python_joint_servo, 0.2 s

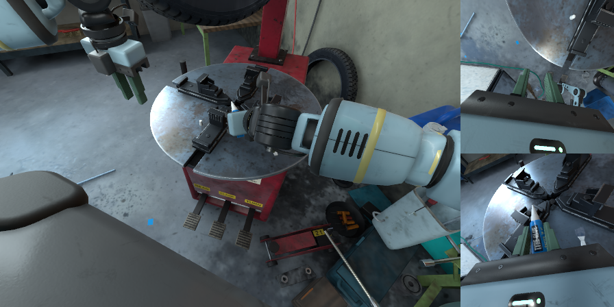R joints 122 1 -103 83 -141 40 -110, 597 191 814, 56 59 -58, 69 -72 -8, 27. L joints 146 71 -102 107 99 -96 36, 475 403 897, 0 0 -100, 0 -100 0, 31. Torso joints 290. Camera 217 32 1184, 55 26 -79, 43 -90 0
right.servo_j([2.124, 0.010, -1.790, 1.455, -2.455, 0.696, -1.914])
right.gripper.move(0.027)
left.servo_j([2.545, 1.243, -1.780, 1.876, 1.726, -1.677, 0.629])
left.gripper.move(0.031)
torso.move(0.290)

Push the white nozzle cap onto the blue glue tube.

right.servo_j([2.126, 0.069, -1.798, 1.509, -2.471, 0.542, -1.983])
right.gripper.move(0.022)
left.servo_j([2.484, 1.130, -1.834, 1.776, 1.699, -1.564, 0.629])
left.gripper.move(0.021)
